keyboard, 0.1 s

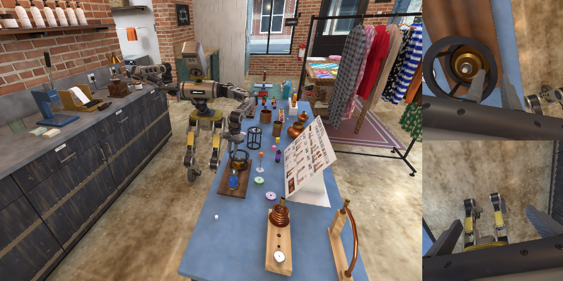R -299 470 1345, 0 100 0, -97 0 23, 110. L 93 662 968, -10 99 -12, -75 0 66, 27. Base. Camera 751, -2 51 86, 100 4 0

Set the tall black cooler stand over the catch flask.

L> r7 w1 q1
